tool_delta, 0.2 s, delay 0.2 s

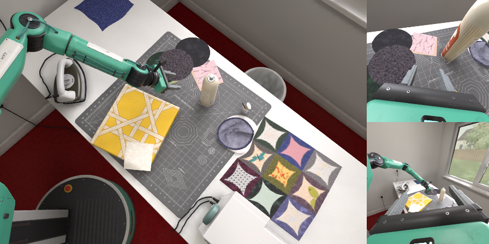R -21 590 -164, -20 7 98, 94 -27 21, 110. L -50 1020 523, 66 71 24, 34 0 -94, 56. Camera 1863, -1 95 31, 100 1 0

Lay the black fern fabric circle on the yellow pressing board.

R500500500500500500500 L509417539509501491500
